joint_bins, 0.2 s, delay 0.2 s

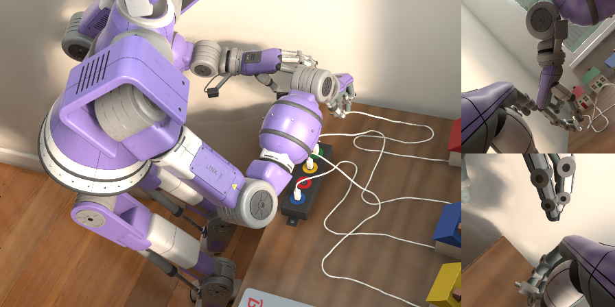R joints 53 7 -58 100 23 -68 -14, 423 134 71, 25 -5 -97, 29 96 2, 6, tips 15 36 124, 25 57 126, 6 56 125, -10 41 59. L joints -29 11 2 135 -2 0 1, 318 192 117, 70 2 -71, -70 21 -69, 96, tips 15 12 123, 21 -106 124, 4 -107 125, -13 -107 122. Torso joints 442. Base. Camera 383 -972 1260, -14 64 -76, 99 4 -15

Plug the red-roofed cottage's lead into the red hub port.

119 142 119 158 96 122 129 0 128 128 128 128 128 128 128 128 128 128 129 127 128 128 128 128 128 128 128 255 128 128 128 128 128 128 128 128 128 128 128 128 128 128 128 128
